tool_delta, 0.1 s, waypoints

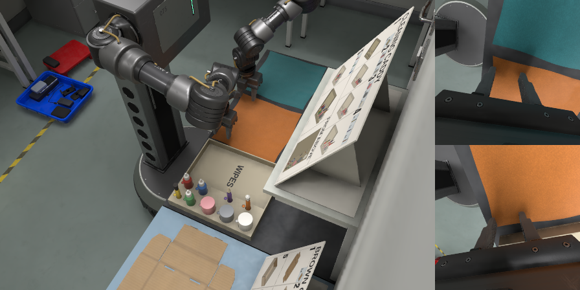R -80 1227 979, 0 100 0, 88 0 -47, 44. L 18 1228 1157, 0 100 0, 88 0 -48, 45. Base. Camera 1253, -6 80 60, 100 8 0

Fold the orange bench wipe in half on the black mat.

R501499514500502500500 L499501513500500500500 B500500500
